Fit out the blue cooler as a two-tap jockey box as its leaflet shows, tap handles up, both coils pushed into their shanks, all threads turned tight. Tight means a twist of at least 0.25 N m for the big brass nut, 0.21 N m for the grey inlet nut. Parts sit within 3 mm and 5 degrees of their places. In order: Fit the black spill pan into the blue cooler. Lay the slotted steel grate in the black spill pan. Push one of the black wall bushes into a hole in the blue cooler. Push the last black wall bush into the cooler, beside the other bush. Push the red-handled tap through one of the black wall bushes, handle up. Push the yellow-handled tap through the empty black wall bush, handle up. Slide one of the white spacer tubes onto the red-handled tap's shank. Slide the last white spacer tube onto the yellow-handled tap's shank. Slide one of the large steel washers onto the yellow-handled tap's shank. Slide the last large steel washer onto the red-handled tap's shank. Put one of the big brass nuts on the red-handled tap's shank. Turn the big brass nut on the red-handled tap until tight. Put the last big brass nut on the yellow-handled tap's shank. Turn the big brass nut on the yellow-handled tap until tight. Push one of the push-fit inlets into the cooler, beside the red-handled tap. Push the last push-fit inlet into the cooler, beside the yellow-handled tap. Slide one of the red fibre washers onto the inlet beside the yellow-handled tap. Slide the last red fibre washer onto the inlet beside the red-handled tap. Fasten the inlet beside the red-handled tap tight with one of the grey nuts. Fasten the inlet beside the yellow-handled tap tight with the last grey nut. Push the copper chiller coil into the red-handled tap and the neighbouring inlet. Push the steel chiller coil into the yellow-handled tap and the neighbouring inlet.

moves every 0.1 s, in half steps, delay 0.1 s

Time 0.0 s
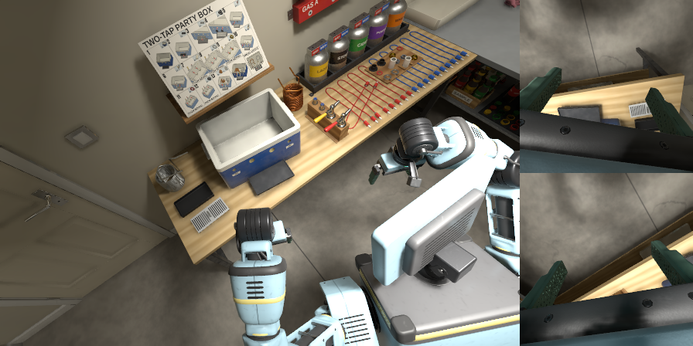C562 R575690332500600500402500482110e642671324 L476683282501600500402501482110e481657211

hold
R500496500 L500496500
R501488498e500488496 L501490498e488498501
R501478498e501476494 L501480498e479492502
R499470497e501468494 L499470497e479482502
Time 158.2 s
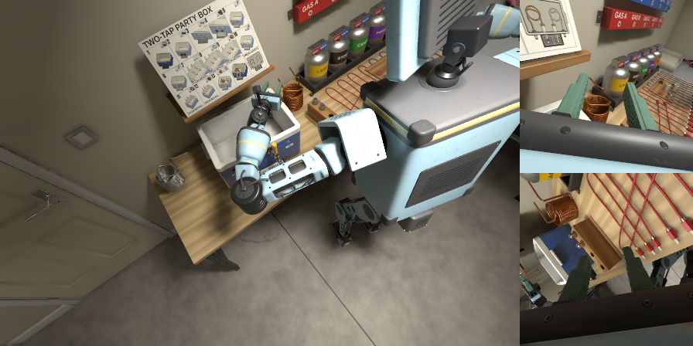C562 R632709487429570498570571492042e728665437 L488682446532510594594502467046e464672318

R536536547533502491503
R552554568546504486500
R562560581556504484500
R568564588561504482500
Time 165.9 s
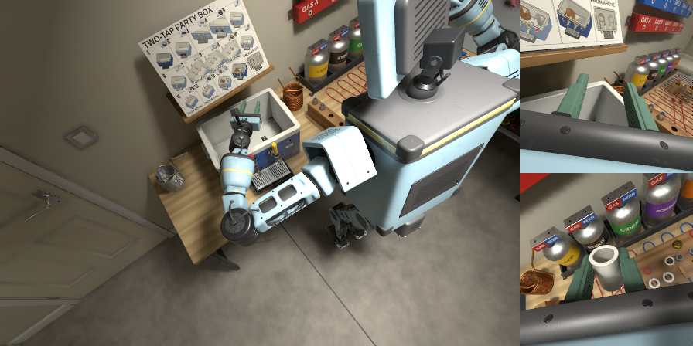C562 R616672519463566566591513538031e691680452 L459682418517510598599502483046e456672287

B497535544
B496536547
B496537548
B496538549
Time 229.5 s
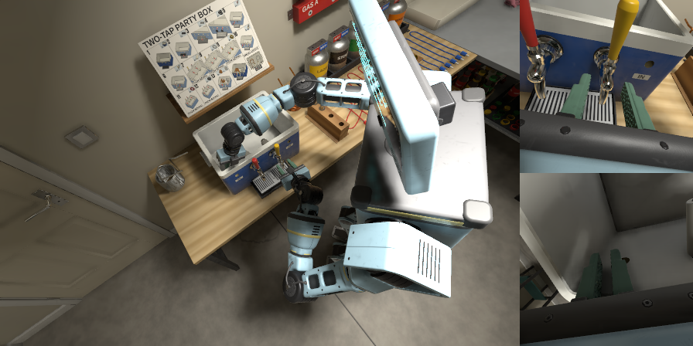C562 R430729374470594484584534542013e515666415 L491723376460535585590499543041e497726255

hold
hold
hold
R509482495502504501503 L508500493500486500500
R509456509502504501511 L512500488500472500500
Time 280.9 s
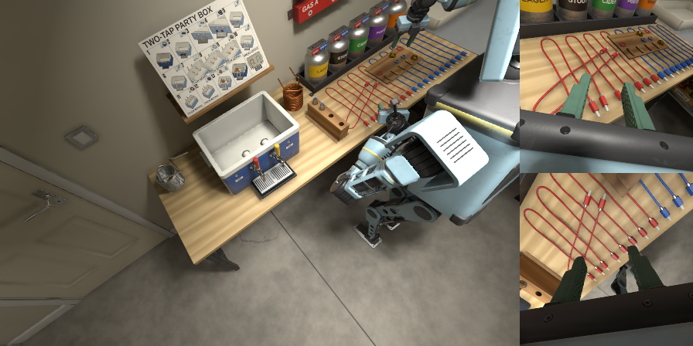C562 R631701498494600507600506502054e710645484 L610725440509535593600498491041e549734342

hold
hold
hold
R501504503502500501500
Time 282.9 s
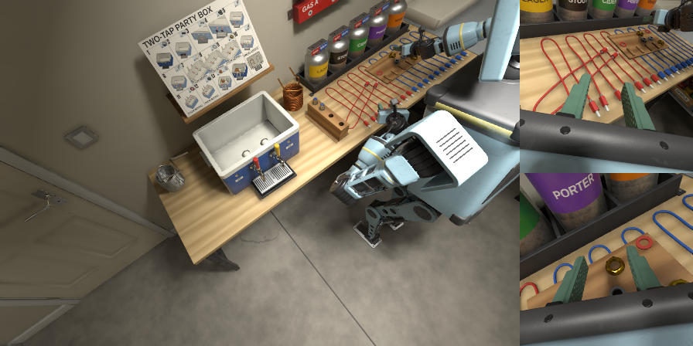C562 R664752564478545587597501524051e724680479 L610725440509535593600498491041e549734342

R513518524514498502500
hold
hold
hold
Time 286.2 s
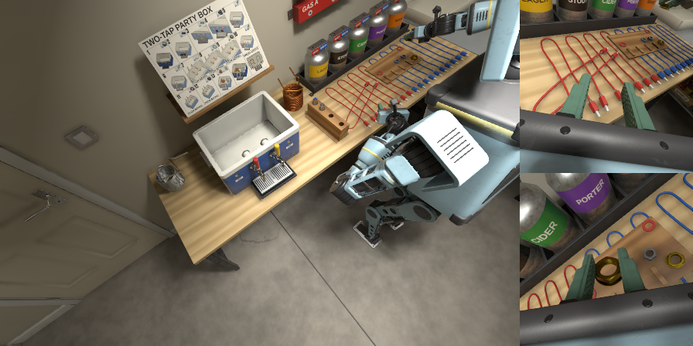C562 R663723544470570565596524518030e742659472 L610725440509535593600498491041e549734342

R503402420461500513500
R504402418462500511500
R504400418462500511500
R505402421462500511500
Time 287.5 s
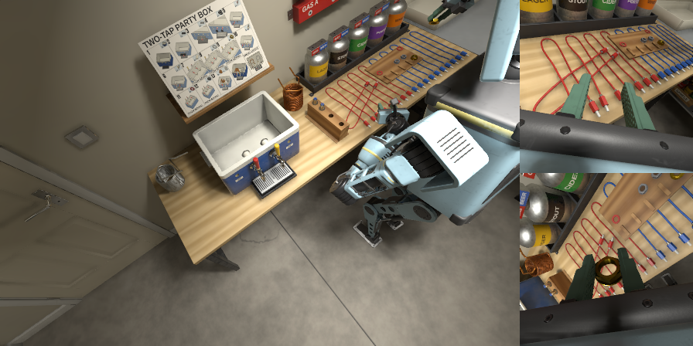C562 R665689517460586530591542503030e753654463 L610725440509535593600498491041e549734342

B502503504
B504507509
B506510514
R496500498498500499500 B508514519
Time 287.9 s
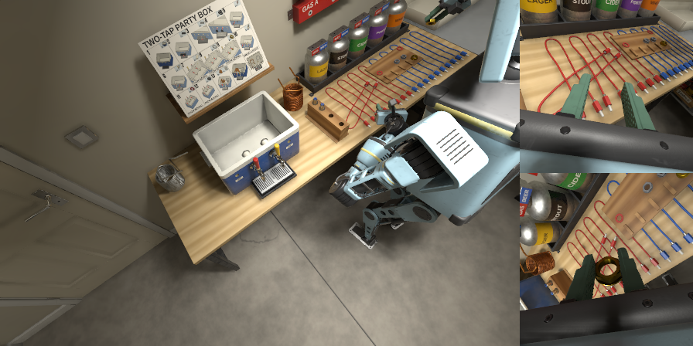C562 R656689517459586529591542505030e748654465 L604725439506535593600498494041e547734339

R498500499 B509517524
B511521528
R498500499 B512524532
B514526536
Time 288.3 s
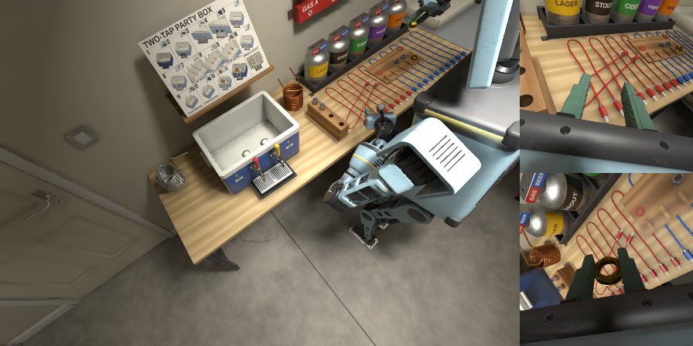C562 R636689516457587525590542512030e729654472 L590725434499535594600498502041e539734330

B515529540
B517531543
B518533546
B518536549
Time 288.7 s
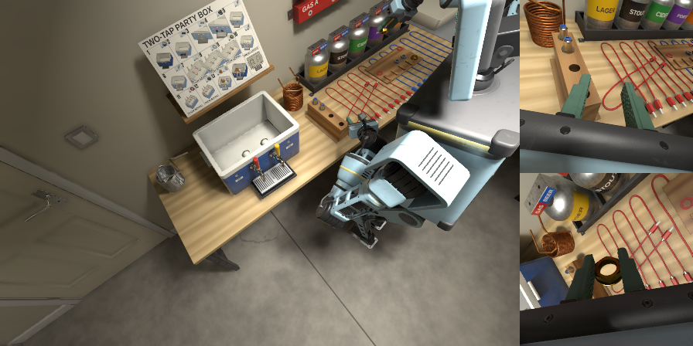C562 R602689512454587519588542523030e699654480 L566725425487535593599498514041e530734315

B519537550
B519539552
B520540554
B520540555
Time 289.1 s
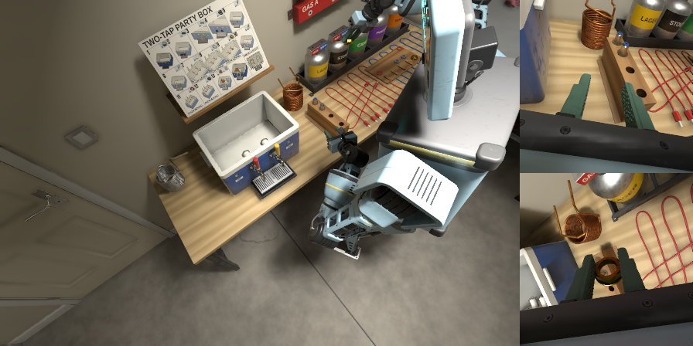C562 R561689501452587512583542537030e662654484 L539725409473535590595498530041e520734295

B520540554
B521540555
B521540555
B520539553
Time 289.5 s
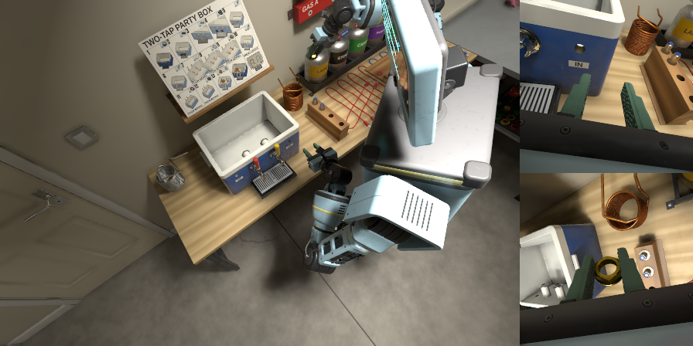C562 R515689479450587502575542552030e623654483 L511725385457535583588498547041e514734272

B519538551
B519537550
B518535548
B517533546
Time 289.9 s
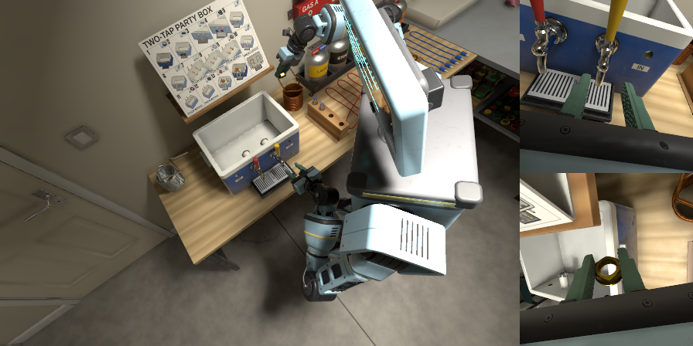C562 R482689456450587495567541562030e587654475 L492725362445535576581498559041e512734251

B516531543
B515529540
B514526535
B513524532
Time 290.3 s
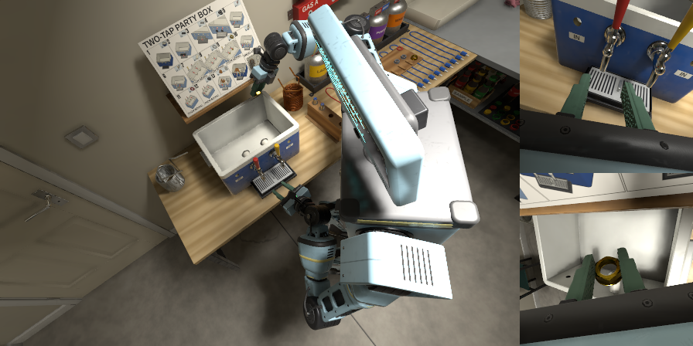C562 R461689437451587490560541569030e560654466 L481725345437535570574498567041e512734234

B511520528
B509517523
B507513518
B505510514
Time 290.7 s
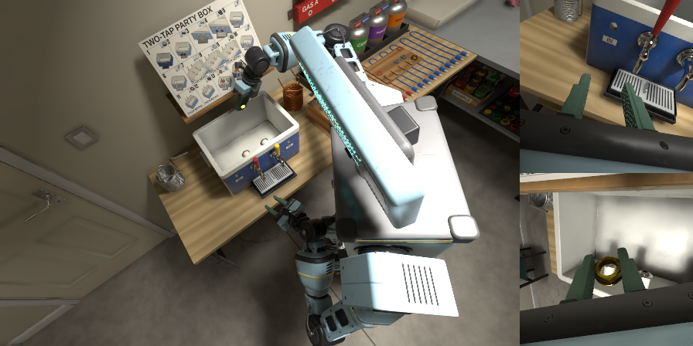C562 R447689421452587486554541573030e544654458 L473725331432535565568498573041e513734224

B504506509
hold
hold
hold
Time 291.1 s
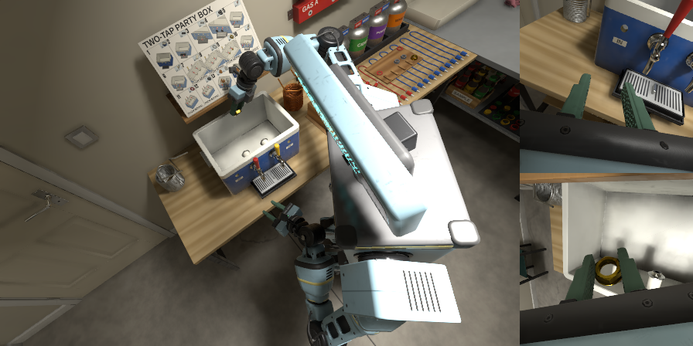C562 R445689420452587486553542574030e541654457 L472725330432535564568498574041e514734222

hold
hold
hold
hold
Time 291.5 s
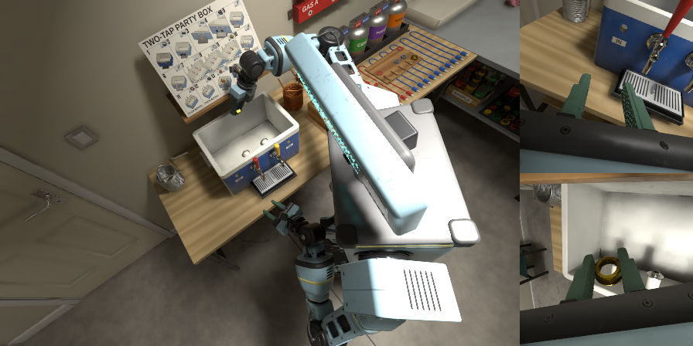C562 R445689419452587486553542574030e541654457 L472725329431535564568498574041e514734222

hold
R512504475492500494500 L493504549500510500500
R522510446482500487500 L483508600499520502503
R525526426472502480500 L477510622499524502500
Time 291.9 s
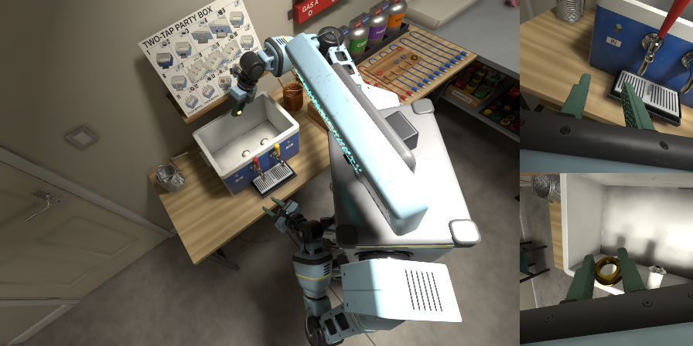C562 R448690412457588478556545569030e540654457 L470726343437535570574499567044e509734229

R520544417465502475500 L478510620500524500500
R506566430464502473500 L481510619500526500500
R490584456463502474500 L483508609499524502500e456478577
R477594487466504478500 L490504570499514502500
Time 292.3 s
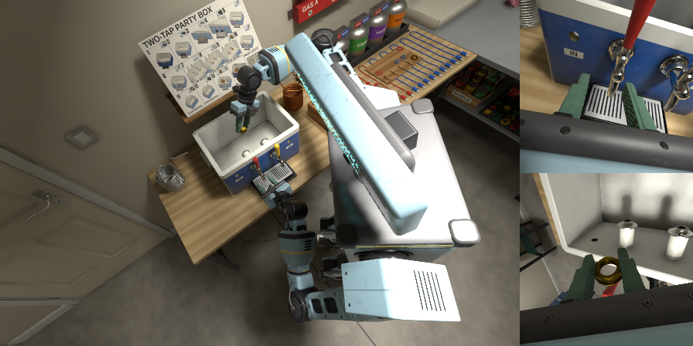C562 R448706399474586455567549556030e534655455 L467728367449535579584500554044e498730247

R473588512470504480500e467516491 L497500525
R478570519476504485500e471512491
R484548517484504491500
R491528509494502495500
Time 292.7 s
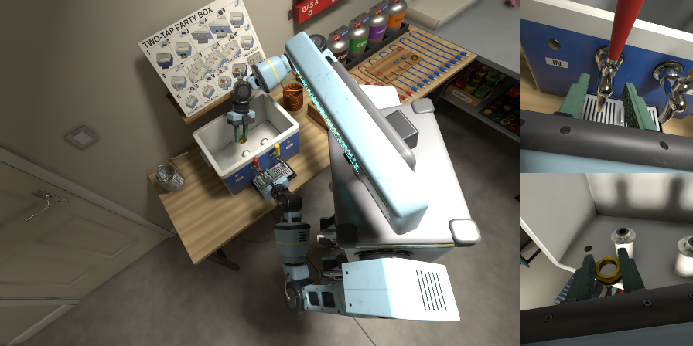C562 R444719403481580443574550546030e527659454 L467728368450534579585501553044e497729249

hold
R500500500500500500500
R500498500
hold
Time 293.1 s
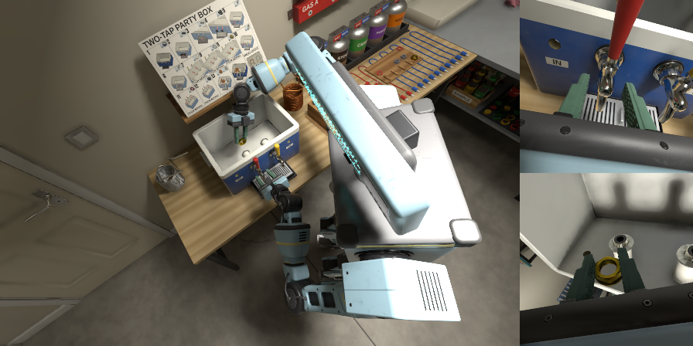C562 R444720403481580443574550546030e527659453 L467728368450534579585500553044e497729249

L498500504501502498493
L486504520
L476506538503502499496
L475508539
L482510529
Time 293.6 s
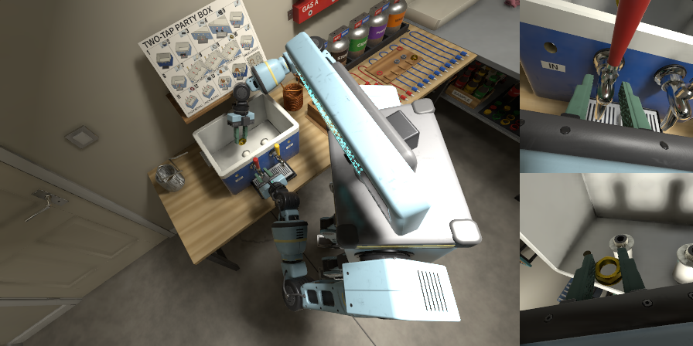C562 R444720403481580443574550546030e526659453 L464729374452534581586499552034e495727254

L491506516
L498502504
hold
L500500500500500500466
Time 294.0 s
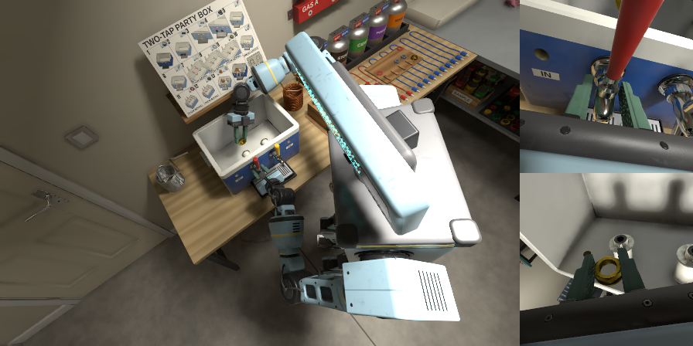C562 R444720403481580443574550546030e526659453 L462730376452534581586499552034e495727256

L500500500
hold
hold
hold
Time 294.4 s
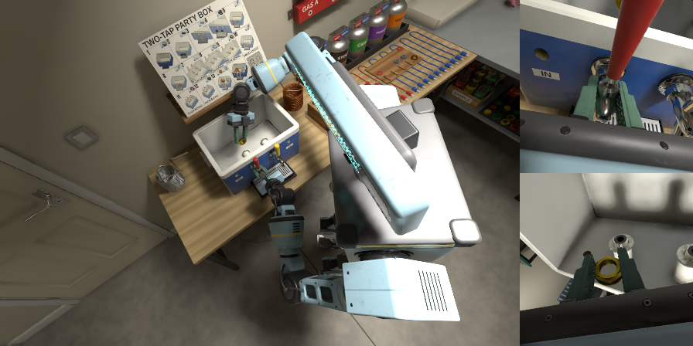C562 R444720403481580443574550546030e526659453 L462730377452534581586499552023e495727256

hold
L500500500
L499500502
L496500505
L494500508
L500500500
hold
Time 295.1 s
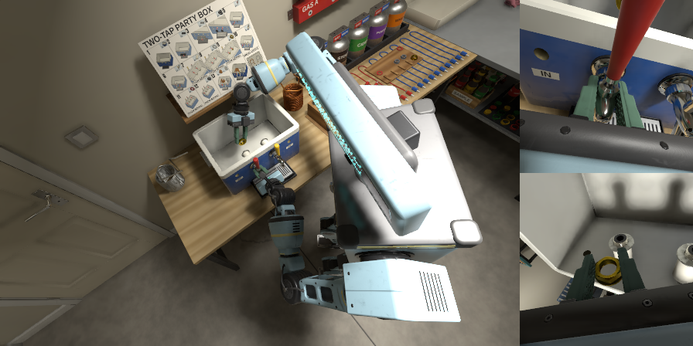C562 R444720403481580443574550546030e527659453 L462730377452534581586499552023e495727256

hold
hold
hold
hold
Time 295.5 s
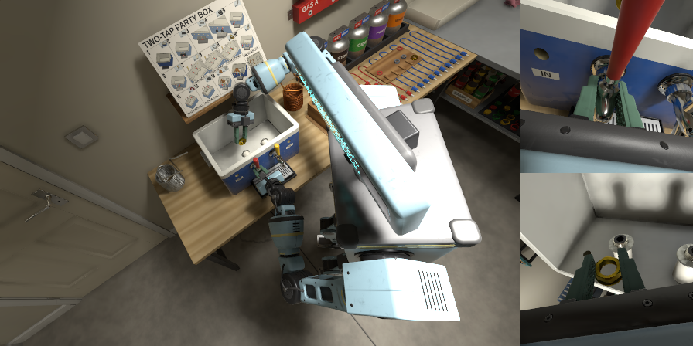C562 R444720403481580443574550546030e527659453 L462730377452534581586499552023e495727256

R497522501 L500498500
R492546503
R492556503498498499500
R492552503 L500498500500500500500
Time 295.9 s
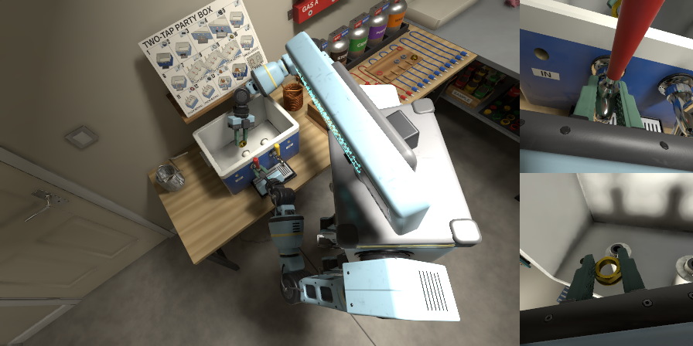C562 R442729403482579442573550546030e524662452 L462730377452534581586499552023e494727256

R497542497
R503532493
R505516494
hold
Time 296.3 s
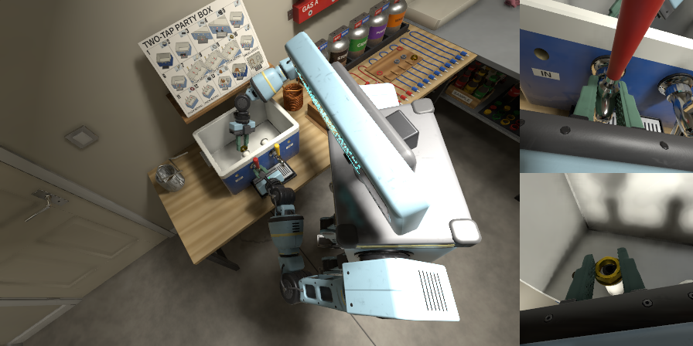C562 R443734402482579442573550546030e522664452 L462730377452535580586499552023e494726256

hold
R500500500
hold
R499502497
R497504497
R496506494
R497506492
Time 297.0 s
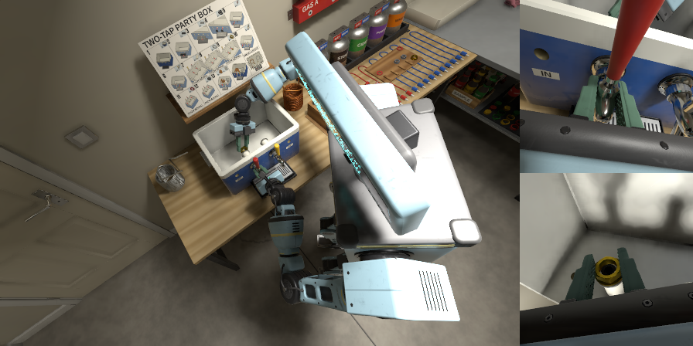C562 R442735402482579442573550546030e522664451 L462730377452535580586499552023e494726256

R502504492
R503502493
R505500494
R505500494
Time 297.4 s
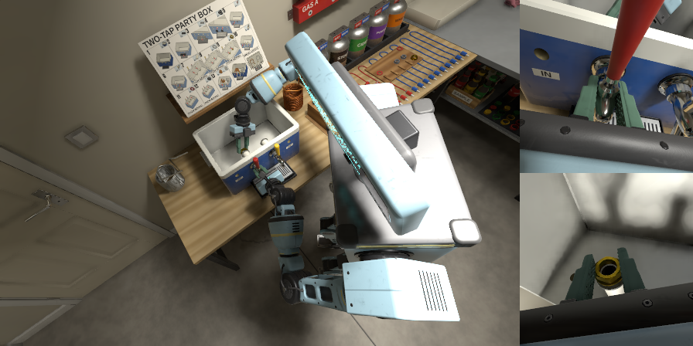C562 R442736400482579442573550546030e521665451 L462730377452535580586499552023e494726256

R500500500 L500500500500500500500
hold
hold
hold
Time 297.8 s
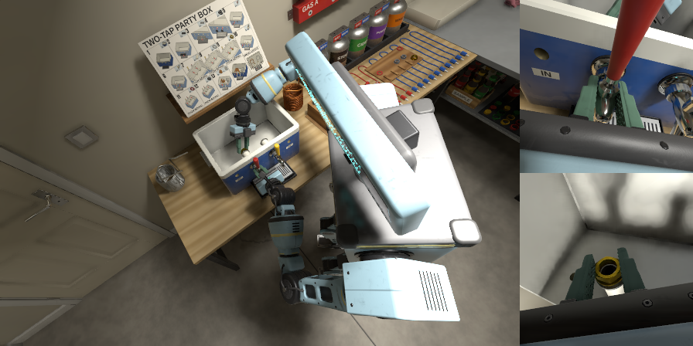C562 R443736400482579442573550546030e521665451 L462730377452535580586499552023e494726256

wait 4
R502500501508500486500
R502500501519500473500
R504500502522500466500
R504500502525502461500
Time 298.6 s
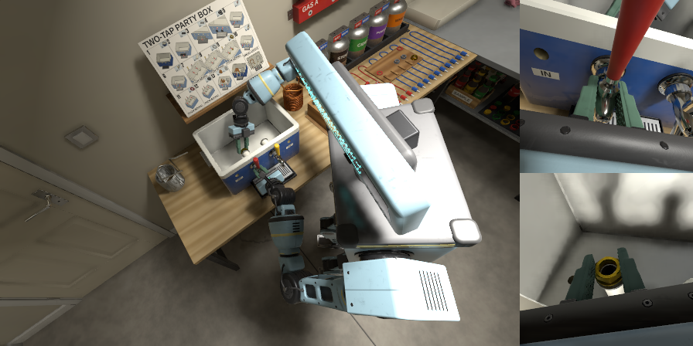C562 R443736400493586449579536550030e515662448 L462730377451535580585499552023e495727256

R505500502526502457500
R504500502530502454500e423480447
R504498502531502452500
R504498502530502454500
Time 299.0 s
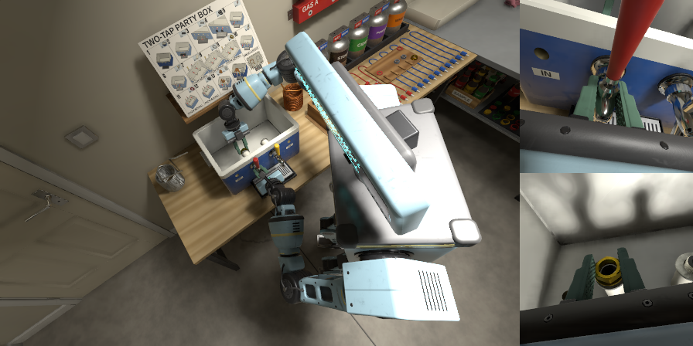C562 R444736401522592467585499553030e499659438 L462730377451535580585499552023e494727256

R504498502526502457500
R504498502525502459500
R504496500524502462500
R503496499519502469500
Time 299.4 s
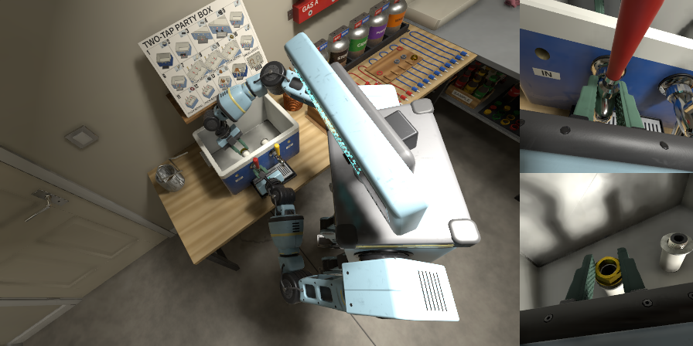C562 R445736402551585485578462549030e486661423 L462730377451535580585499552023e494727256

R501498498510502483500
R501498498
Re496496494
hold
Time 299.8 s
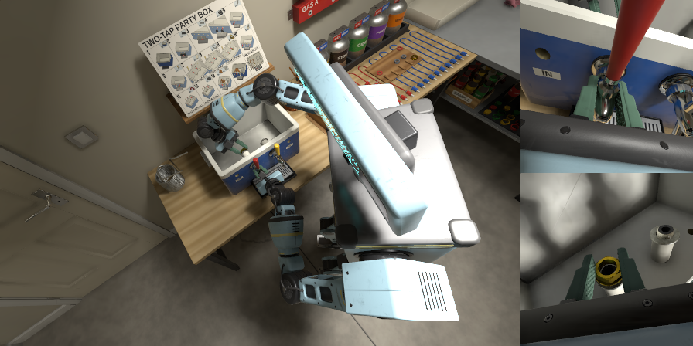C562 R445736402560580491573450546030e483663418 L462730376451535580585499552023e494727256

hold
hold
R498498499
R497498501
R497498503
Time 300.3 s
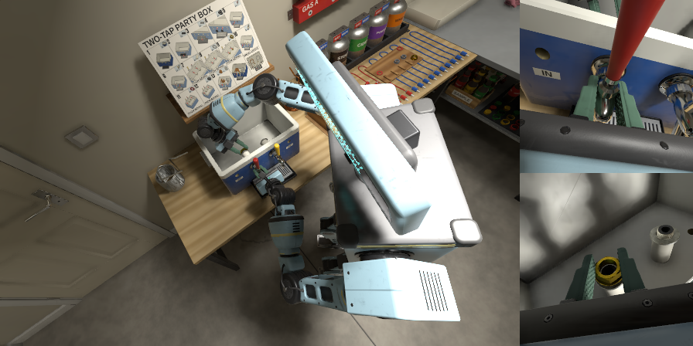C562 R445736402560580491573450546030e483662418 L462730377451535580585499552023e495726256

R500500500500500500500 L500500500500500500500
R500498500500502500500
hold
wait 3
R498500499500502500512
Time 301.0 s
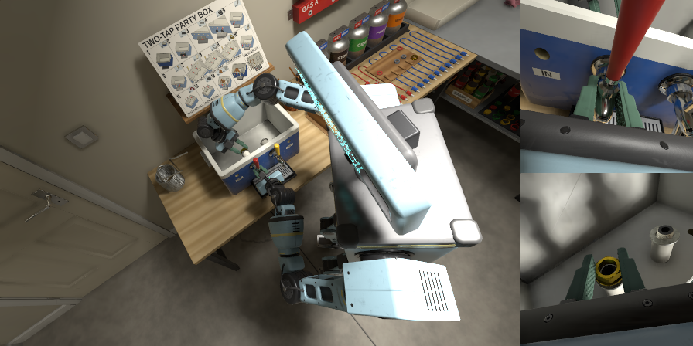C562 R445736402560580491573450546030e483662418 L462730377451535580585499552023e494726256

R499498497
hold
R500500500
hold
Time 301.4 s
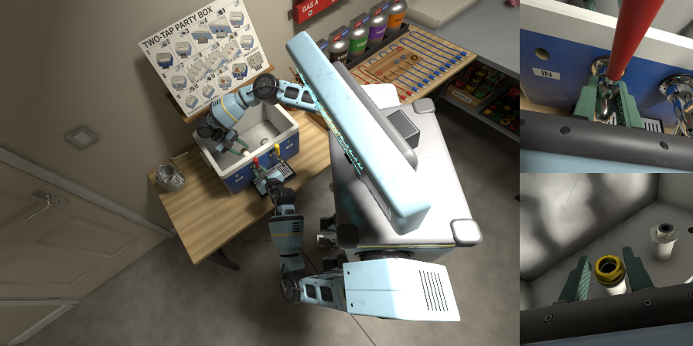C562 R445735402559580491574450545042e483662418 L462730377451535580585499552023e494726256

R499504502497498512500
R497508501493494534500
R496508500490492555500
R495508498487494567500e585466594
